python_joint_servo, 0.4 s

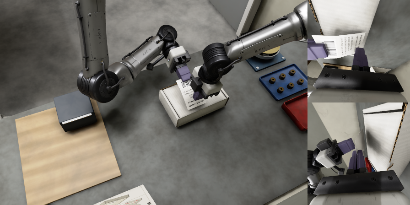R joints 33 18 -115 118 -50 -113 9, 265 -21 126, 97 1 -26, -26 0 -97, 0. L joints 85 10 -124 111 68 -52 20, 354 -19 133, 0 -14 -99, 100 1 0, 0. Torso joints 468. Base. Camera 715 -378 866, -46 24 -85, 43 90 2
right.servo_j([0.569, 0.308, -2.013, 2.052, -0.881, -1.974, 0.160])
right.gripper.move(0.000)
left.servo_j([1.486, 0.182, -2.169, 1.944, 1.184, -0.909, 0.344])
left.gripper.move(0.000)
torso.move(0.468)
base.move(0.000, 0.000, 0.000)

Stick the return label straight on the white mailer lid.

right.servo_j([0.485, 0.333, -1.925, 2.030, -0.845, -1.882, 0.141])
left.servo_j([1.471, 0.103, -2.198, 1.883, 1.233, -0.985, 0.349])
left.gripper.move(0.001)
